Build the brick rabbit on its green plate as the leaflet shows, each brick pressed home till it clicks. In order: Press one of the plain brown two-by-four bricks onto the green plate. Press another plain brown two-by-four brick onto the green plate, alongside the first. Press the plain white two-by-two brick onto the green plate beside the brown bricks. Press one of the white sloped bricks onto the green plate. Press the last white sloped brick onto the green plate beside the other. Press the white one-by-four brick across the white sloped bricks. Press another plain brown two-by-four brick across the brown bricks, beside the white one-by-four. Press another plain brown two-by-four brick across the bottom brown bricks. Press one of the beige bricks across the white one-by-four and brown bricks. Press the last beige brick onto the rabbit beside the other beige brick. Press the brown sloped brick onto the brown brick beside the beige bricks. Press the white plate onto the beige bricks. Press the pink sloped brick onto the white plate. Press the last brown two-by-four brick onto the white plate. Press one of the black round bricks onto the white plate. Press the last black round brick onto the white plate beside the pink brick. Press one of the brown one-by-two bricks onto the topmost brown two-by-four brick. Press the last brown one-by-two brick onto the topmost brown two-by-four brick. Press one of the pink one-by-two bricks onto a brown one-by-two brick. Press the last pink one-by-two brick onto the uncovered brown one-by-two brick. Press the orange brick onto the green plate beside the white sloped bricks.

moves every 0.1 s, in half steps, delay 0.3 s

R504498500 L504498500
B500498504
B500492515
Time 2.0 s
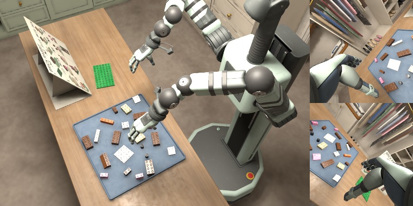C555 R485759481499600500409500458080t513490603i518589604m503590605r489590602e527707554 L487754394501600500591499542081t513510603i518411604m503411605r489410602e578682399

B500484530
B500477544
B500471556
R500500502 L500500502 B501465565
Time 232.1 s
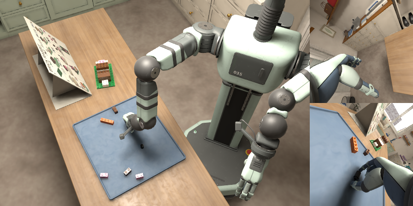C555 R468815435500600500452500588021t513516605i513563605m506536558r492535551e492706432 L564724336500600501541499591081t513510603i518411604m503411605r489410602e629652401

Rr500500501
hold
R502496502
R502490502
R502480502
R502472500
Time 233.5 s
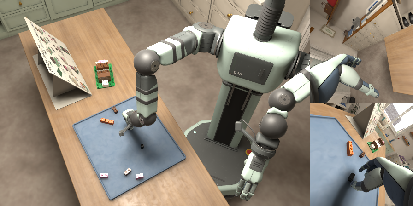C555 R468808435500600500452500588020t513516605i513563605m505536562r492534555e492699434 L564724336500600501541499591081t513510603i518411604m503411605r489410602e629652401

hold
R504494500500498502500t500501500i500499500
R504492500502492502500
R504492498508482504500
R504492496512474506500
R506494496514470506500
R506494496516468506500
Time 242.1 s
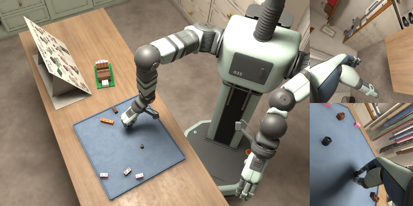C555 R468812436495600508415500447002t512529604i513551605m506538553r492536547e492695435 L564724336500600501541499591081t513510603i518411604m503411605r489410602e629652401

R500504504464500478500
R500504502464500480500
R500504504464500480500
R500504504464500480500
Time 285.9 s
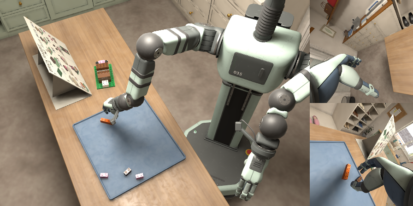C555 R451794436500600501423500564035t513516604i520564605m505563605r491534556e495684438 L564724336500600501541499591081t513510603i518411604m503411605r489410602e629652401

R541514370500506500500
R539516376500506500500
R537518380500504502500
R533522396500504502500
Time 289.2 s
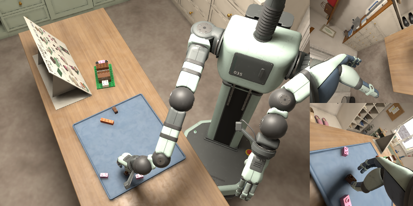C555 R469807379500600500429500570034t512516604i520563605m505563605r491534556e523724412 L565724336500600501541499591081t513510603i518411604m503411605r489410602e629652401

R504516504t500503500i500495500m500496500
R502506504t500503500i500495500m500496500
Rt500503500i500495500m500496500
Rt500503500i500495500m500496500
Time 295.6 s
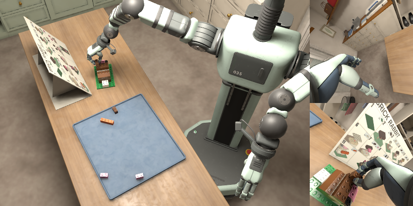C555 R423789517500600499401499484010t512526604i519548605m505550605r491537547e478689496 L564724336500600501541499591081t513510603i518411604m503411605r489410602e629652400

R502506502
R504508502
R504508502
R504510504
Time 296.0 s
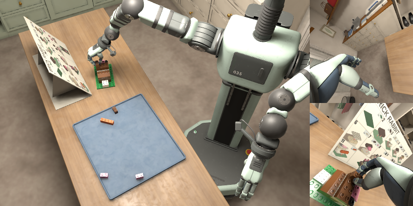C555 R423791517499600497401499488010t512526604i519548605m505550605r491537547e478690496 L564724336500600501541499591081t513510603i518411604m503411605r489410602e629652400

R504512504
R506510504
R506510504
hold
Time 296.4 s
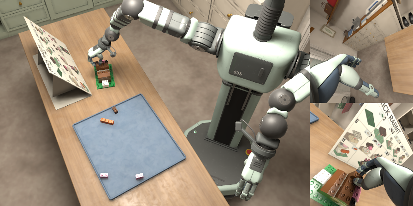C555 R423792516499600497401498488010t512526604i519548605m505550605r491537547e478691497 L564724336500600501541499591081t513510603i518411604m503411605r489410602e629652400

hold
R504504502t501513496i499493497m500495498
R504500498t500504499i500498499m500498499
R504498498t500499500i500501500m500501500
hold
Rt500499500i500501500m500501500
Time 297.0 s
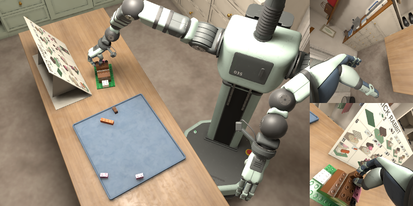C555 R423792516498600498401498488010t512526604i519548605m505550605r491537547e478692497 L565724336500600501541499591081t513510603i518411604m503411605r489410602e628652400

R504496500i500501500m500501500
R504484500t500497500i500503500m500503500
R504472498t501493500i500509500m500507500r500499503
R512460478500494500500t501490500i500512500m500510500r500499504
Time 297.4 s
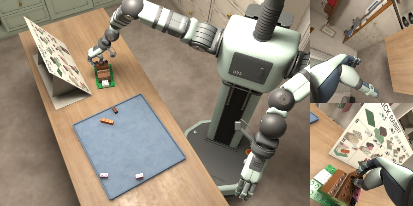C555 R423792516499600498401499488014t512524604i520550606m505552605r491537547e478691497 L564724337501600501541499591081t513510603i518411604m503411605r489410602e629652400

R524458454502488500500t501493500r500499504
R539480422502482500500t500497500m501505500r500499505
R549506397500478500500r500499504
R553526389500478500500r500499504
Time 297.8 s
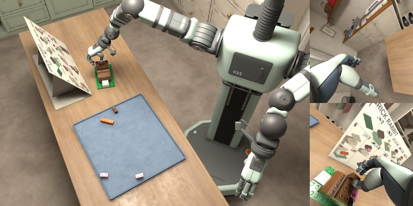C555 R424788514499600498401499487027t512518604i520557606m505558605r491536549e479687494 L564724337501600501541499591081t513510603i518411604m503411605r489410602e629652400

R553532389502478500500
R555538391502476500500
R553540391500476500500m500501500e494508478
R551540399500478498500e492516484
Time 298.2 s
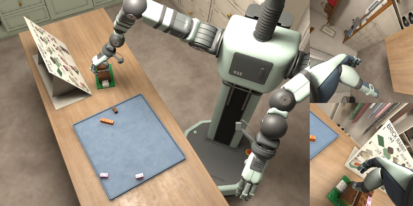C555 R433788495499600498404499473035t512515604i520563606m505563605r491534554e480681485 L565724336500600501541499591081t513510603i518411604m503411605r489410602e629652400

R545540408500480498500
R537540426500482500500
R527538446500488500500
R518532470500494500500
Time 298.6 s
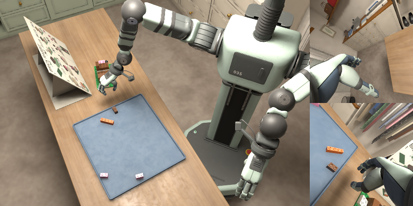C555 R444796472499600500410499457035t512515604i520563606m506563605r491534555e480683480 L564724336500600501541499591081t513510603i518411604m503411605r489410602e629652400

R508524488
R504512498
hold
hold
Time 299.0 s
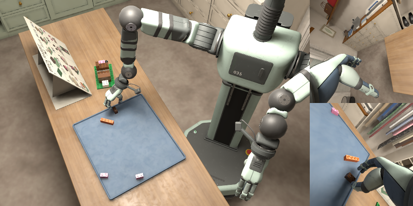C555 R450805460500600500414500449035t512515604i520563606m506564605r491534555e477689478 L564724336500600501541499591081t513510603i518411604m503411605r489410602e629652400

hold
hold
R502498502
hold
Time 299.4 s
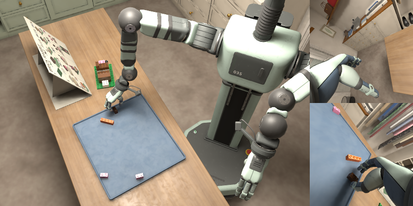C555 R450807460500600500414500449035t512515604i520563606m506564605r491534555e476691479 L564724336500600501541499591081t513510603i518411604m503411605r489410602e629652401

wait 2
R500504502500498500500t500503500i500496499m500497500
R496512504t500505500i500494499m500496500
R494522506500498500500i500495500m500496500
R496528506500498500500t500504500i500496500m500496500
R498524504t500504500i500496500m500496500
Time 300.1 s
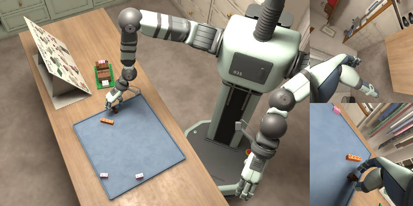C555 R450807460500600500415500448033t512516604i520561605m506562605r491534555e476691479 L564724336500600501541499591081t513510603i518411604m503411605r489410602e629652400

R500514502t500504500i500495500m500496500
R502504500t500504500m500496500
R504500502t500504500i500496500m500496500
Rt500504500i500495500m500496500
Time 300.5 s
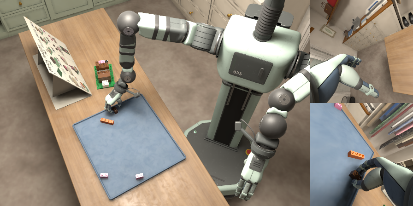C555 R448813461500600500415500447022t512521604i520555605m506557605r491534555e475696481 L564724337501600501541499591081t513510603i518411604m503411605r489410602e629652400

Rt500504500m500496500
Rt501500500i500499500m500496500
Rt500501500i500499500m500499500
R502496500t501508498i499495499m500497499
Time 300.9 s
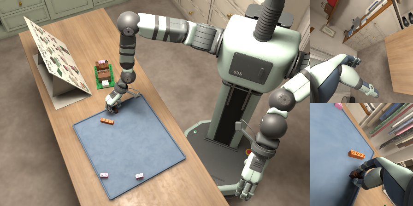C555 R449813461500600500415500447014t512525605i520551605m506553605r491534555e474697481 L564724336500600501541499591081t513510603i518411604m503411605r489410602e629652400

R502486500t501516495i499492497m499495497r500500497
R502472504t502521492i498490496m499492496
R498456524500504500500i498490496
R493444548500508500500i498489496m500491496r500500498
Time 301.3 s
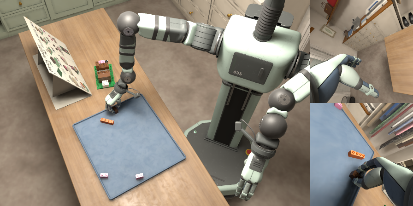C555 R448813460500600500415500447012t513526605i520550606m506552605r491534555e475697481 L564724336500600501541499591081t513510603i518411604m503411605r489410602e629652400

R487442576500514500500t502519493r500500498
R483444598500518500500r500500498
R479448610500520500500
R477450612500520500500r500500498e510480528
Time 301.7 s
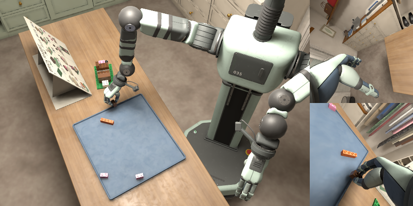C555 R447803467500600500413500451010t512528604i520550605m505551605r491534552e477690480 L564724336500600501541499591081t513510603i518411604m503411605r489410602e629652400

R477454614500520502500
R479456612500520502500
R479460608500518500500r500501498
R481468600500516500500
